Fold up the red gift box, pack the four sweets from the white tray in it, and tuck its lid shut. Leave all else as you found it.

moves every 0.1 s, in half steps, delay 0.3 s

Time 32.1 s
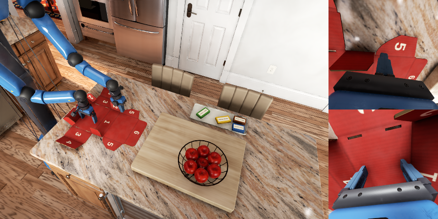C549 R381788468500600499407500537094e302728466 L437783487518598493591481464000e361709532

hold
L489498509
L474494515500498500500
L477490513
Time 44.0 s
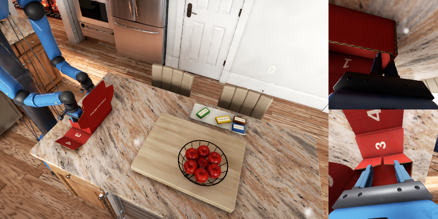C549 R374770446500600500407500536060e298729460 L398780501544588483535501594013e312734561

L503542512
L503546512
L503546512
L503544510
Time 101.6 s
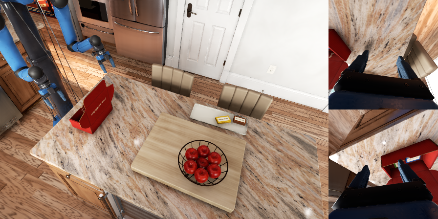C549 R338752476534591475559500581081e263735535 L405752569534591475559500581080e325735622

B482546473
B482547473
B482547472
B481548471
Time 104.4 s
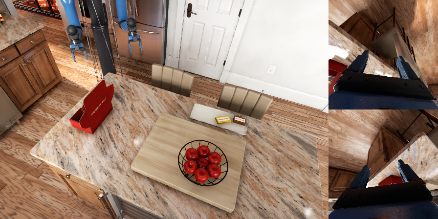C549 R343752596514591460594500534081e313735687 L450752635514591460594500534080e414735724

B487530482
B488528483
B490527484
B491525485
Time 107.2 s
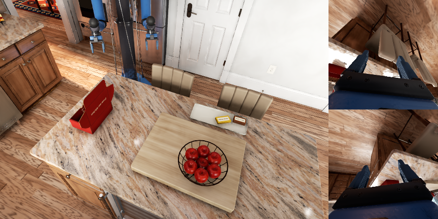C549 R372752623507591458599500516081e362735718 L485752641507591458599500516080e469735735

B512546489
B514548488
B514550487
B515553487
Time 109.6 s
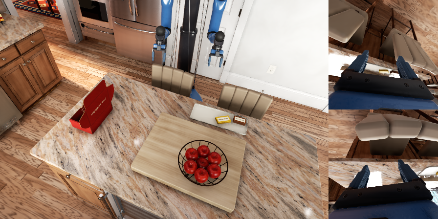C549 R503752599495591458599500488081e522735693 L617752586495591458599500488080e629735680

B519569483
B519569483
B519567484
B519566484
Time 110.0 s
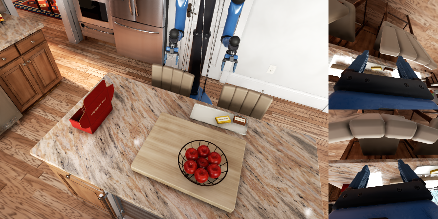C549 R528752590493591458599500483081e552735683 L641752571493591458599500483080e657735664

B518564484
B517562485
B517561485
B517559486
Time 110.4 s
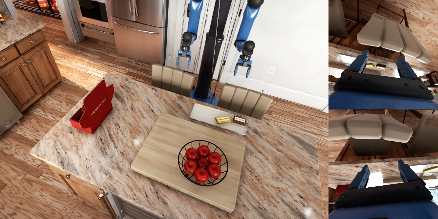C549 R551752580491591459598500478081e579735672 L663752555491591459598500478080e683735648

B516556486
B515554487
B514553487
B514550488
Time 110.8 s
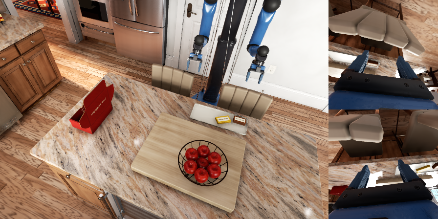C549 R573752569489591459596500473081e602735661 L684752539489591459596500473080e706735633

B513547488
B512544489
B511542490
B511539491
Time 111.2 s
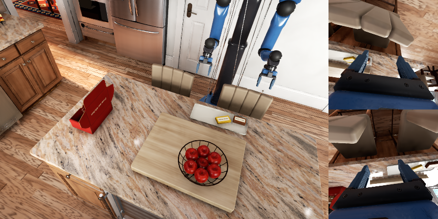C549 R590752561487591460595500469081e622735651 L699752526487591460595500470080e725735619

B510536491
B509533492
B508531493
B508527493
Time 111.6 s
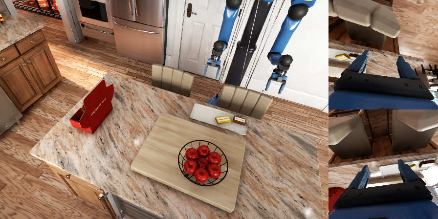C549 R601752554486591460594500467081e638735643 L710752516486591460594500467080e739735607

B507524494
B505520495
B504517496
B504514497
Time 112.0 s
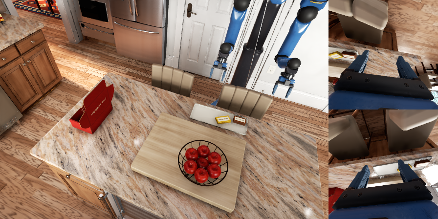C549 R610752548485591461594500465081e648735636 L718752508485591461594500465080e749735599

B503510498
B502507498
hold
hold
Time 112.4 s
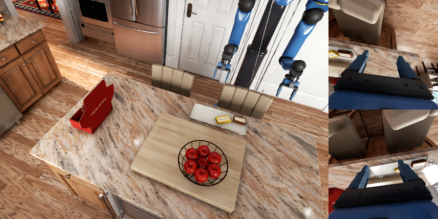C549 R616752545485591461593500464081e654735633 L723752503485591461593500464080e754735595

hold
hold
hold
hold
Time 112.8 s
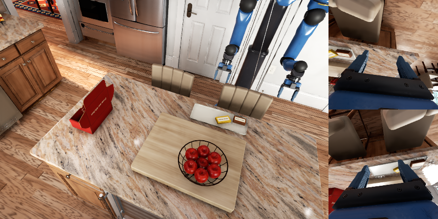C549 R616752544485591461593500463081e654735633 L723752503485591461593500464080e755735594

R501500496 L498500498
R494504485500504500500 L481504492
R488508467500508500500 L458508485502500500503
R480514448500512500500 L429514477504500500500
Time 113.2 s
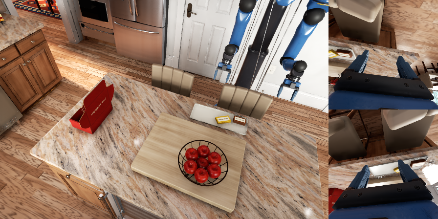C549 R616752545485591461593500463081e654735633 L723752503485591461593500464080e754735594

R473518431500516500500 L403522468504498498506
R472520421500518500500 L384526458504498498500
R472518419500520500500 L371528453506498499508
R470518421500520500500 L367528454506498499500
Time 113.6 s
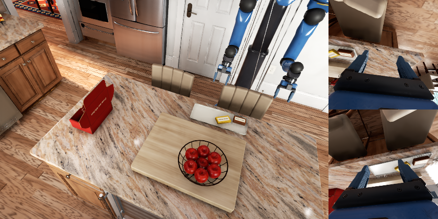C549 R613754536482591462590500457081e650734623 L711755499486591462593500464080e750734584

R470518423498518500500 L366526456506498499503
R472518423498518500500 L366526456506498499500
R472518423500520500500 L370526458504500500500
R473518425500518500500 L382532460502500500500
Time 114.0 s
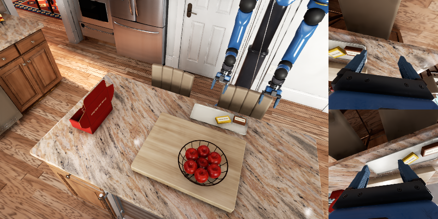C549 R605760516476591466582500442081e645732607 L679762488488594467594500466092e734730567

R475516429500518502500 L401536466502500500500
R481514442498514502500 L428532475502500502500
R487508459498510500500 L456526483
R494502483 L479514495
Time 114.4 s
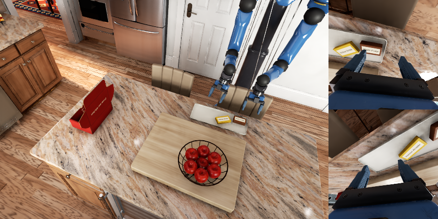C549 R600763501472591469574500432081e641725591 L656768480490594469594499467092e716718554

hold
hold
hold
hold
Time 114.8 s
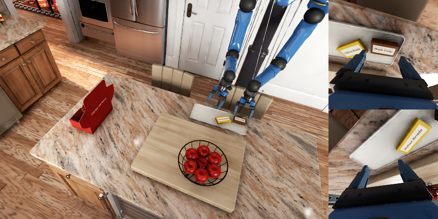C549 R597765493469591471569500428081e639722586 L647773477490595470594500467092e711713550

hold
R498502498 L500500498
L500500498
L500500498
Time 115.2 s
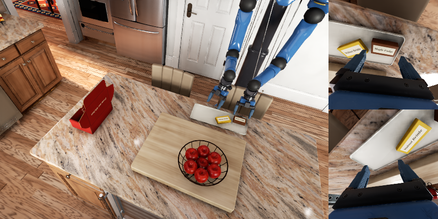C549 R597765493469591471569500428081e639722586 L647773477489595470594500467092e711713550

hold
hold
hold
L500512498
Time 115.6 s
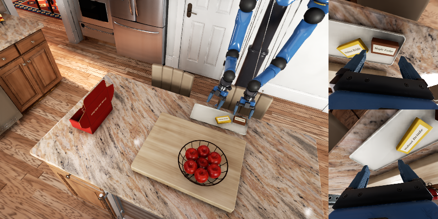C549 R597765493469591471569500428081e639722586 L647773477489595470594500467092e711713550

L497526494
L497534492
L497536494498502500496
L500534496
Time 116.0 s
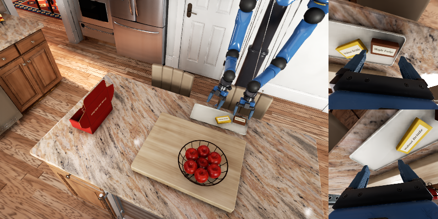C549 R597765493469591471569500428081e639722586 L646777476489595470594500467092e710712549

L500528500500500500500
L500514500
hold
hold
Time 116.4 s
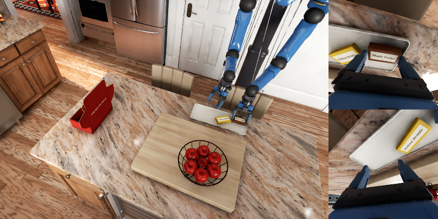C549 R597765493469591471569500428081e639722586 L646784475489595469594500466088e709710547

L500500502
hold
hold
hold
hold
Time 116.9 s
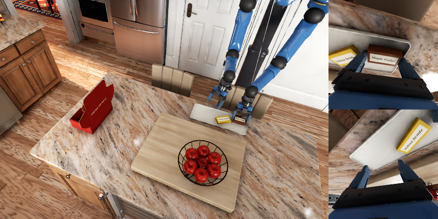C549 R597765493469591471569500428081e639722586 L646784475489595469594500466088e709710547

hold
L500498502
hold
hold
hold
L502498500500500500497
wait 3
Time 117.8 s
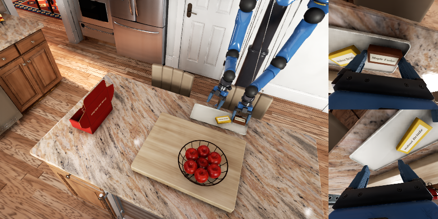C549 R597765493469591471569500428081e639722586 L646784475489595469594500466088e709710548

L500500500500500500497
hold
hold
L500500502500500500497
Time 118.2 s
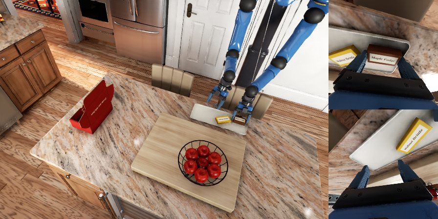C549 R597765493469591471569500428081e639722586 L646784475489595469594500466083e709710547

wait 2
L500490500
L500472500
L502452502
L511442505
L532444512498500500500
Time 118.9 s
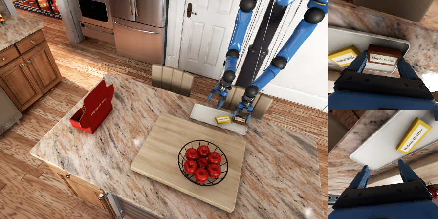C549 R597765493469591471569500428081e639722586 L646781475489595469594500466083e709711548

L563456522
L591466533496500502500
L607470537496502502500
L616472540496502500500
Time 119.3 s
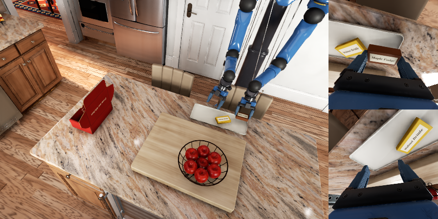C549 R597765493469591471569500428081e639722586 L651771477489594468594500466083e717718553

L616472542496500500500
L616472542496500500500
L616472540496500500500
R507502495500504500500 L616472540496500500500
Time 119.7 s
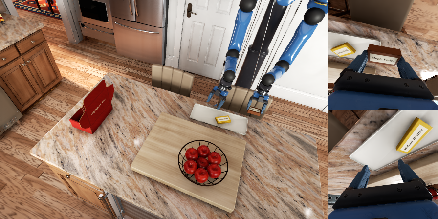C549 R597765493469591471569500428081e639722586 L678763487487593466594500465083e734729567

R518506486500510500500 L616472542496502500500
R535510474498516502500 L612474541496502500500
R554518461498524502500 L603478536496500500500
R563522452498530502500 L584482528
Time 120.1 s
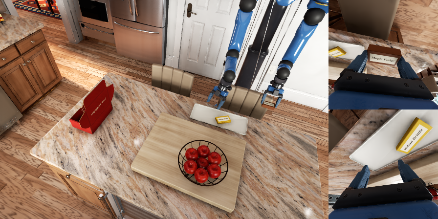C549 R598766492469591471567500426081e640722584 L700757495485592463593501464083e748734582

R564522450498532502500 L559486519498500498500
R555518457498526502500 L533492510
R540514469498520502500 L515498504
R524508483500512500500
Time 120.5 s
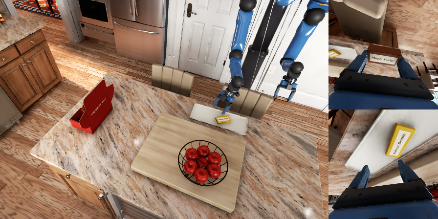C549 R610770483462590477552500414081e645715574 L720752502484591461593500464083e754735593

R509502493
hold
R498498502498500500500
R500498502 L500498500
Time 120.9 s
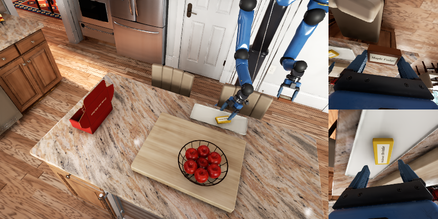C549 R618773477458589482540500408081e648709567 L723752503485591461593500464083e755734594

R500500502500500500500
R500508500
R498520498
R496530499
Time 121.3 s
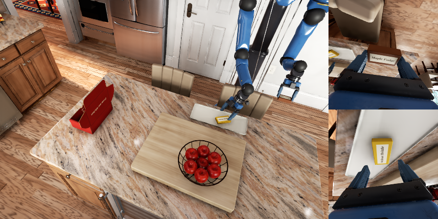C549 R618772477458589482540500408081e648710567 L723752503485591461593499464083e755735594

R496536499
R498536498500498500497
R500530500
R502520502
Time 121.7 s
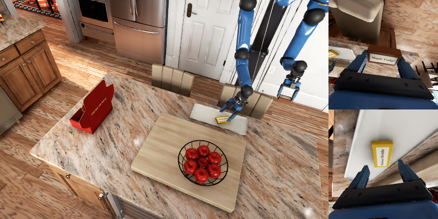C549 R617779477458589482540500408081e648708565 L723752503485591461593499464083e755735594

R502508502
R500502500
hold
R500498500500500500497
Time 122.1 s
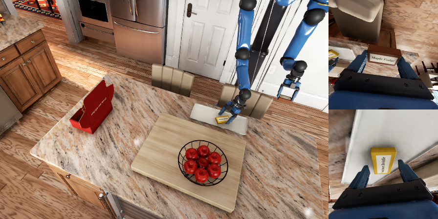C549 R617784477458589482541500409081e648706563 L723752503485591461593499464083e755735594

hold
R500500502500500500497
hold
R500500500500500500497
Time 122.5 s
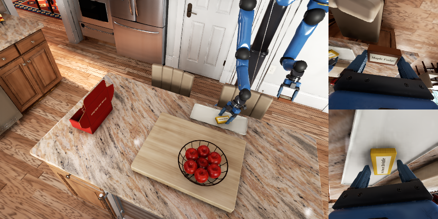C549 R617784477458589482541500409075e648706563 L723752503485591461593499464083e755735594

R500498500
R500498500500500500497
hold
R500498502500500500497
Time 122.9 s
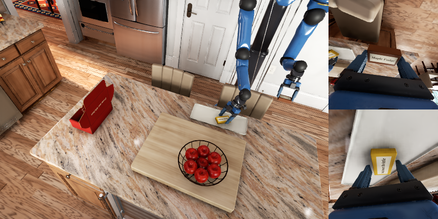C549 R617784477458589482541500409069e648706563 L723752503485591461593499464083e755735594

hold
R500498502500500500497
R500498500
R500500500500500500497
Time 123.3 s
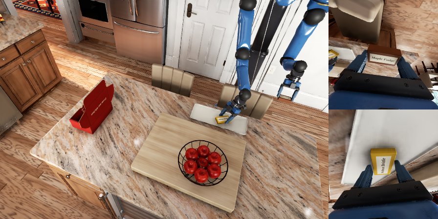C549 R617784477458589482541500409063e648706563 L723752503485591461593499464083e755735594

hold
R500498500500500500497
hold
R500500500500500500497
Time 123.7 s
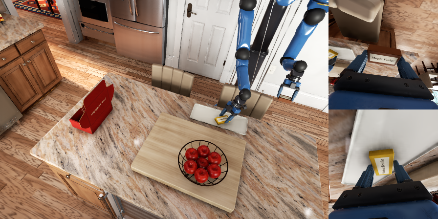C549 R617783477458589482541500409057e648706563 L723752503485591461593499464083e755735594

hold
hold
R500496502
R500480502
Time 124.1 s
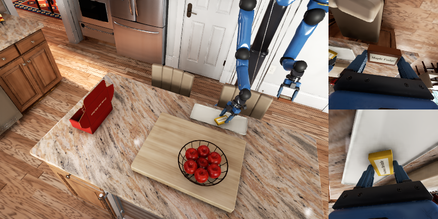C549 R617783477458589482541500409054e648706563 L723752503485591461593499464083e755735594

R500462502
R499446506500498500500
R500442518500494500500
R499450542500486500500
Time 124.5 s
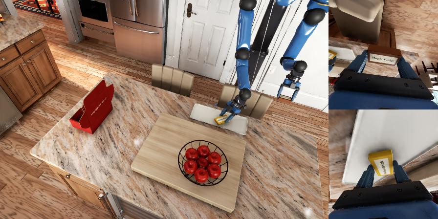C549 R617781477458589482541500409054e648708565 L723752503485591461593499464083e755735594

R498462569500478500500
R497468589502472500500
R499470603502468498500
R498470611502464498500
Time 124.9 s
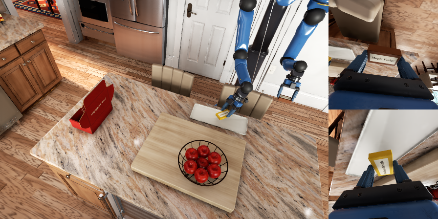C549 R617768486461589477550500413054e648719579 L723752503485591461593500464083e755735594

R496468617502462500500
R497468619502460500500
R499468621502460500500
R498468617502462500500
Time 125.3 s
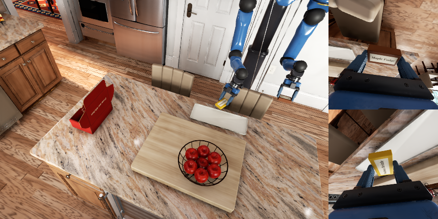C549 R617761510469590469571500430054e648731604 L723752503485591461593500464083e755735594

R497472607502466500500
R499478589502470500500
R498484563502478500500
R498490536502488500500
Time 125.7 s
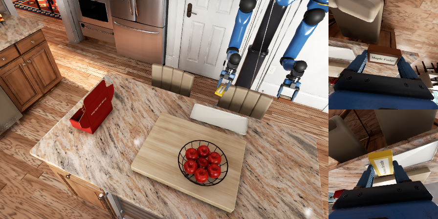C549 R616755533479590463587500451054e652735626 L723752503485591461593500464083e755735594

R500496514
hold
R498500500500500500500
hold
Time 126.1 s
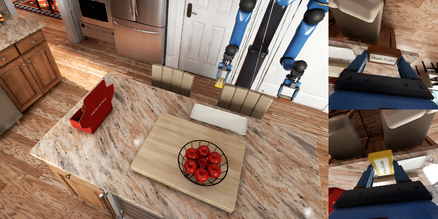C549 R616752545485591461593500464054e654735633 L723752503485591461593499464083e755735594

hold
hold
hold
B500499500
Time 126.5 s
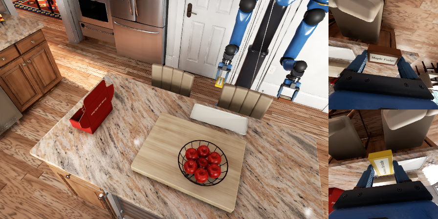C549 R616752545485591461593500464054e654735633 L723752503485591461593499464083e755735594

B499497501
B499495501
B498493501
B498491502
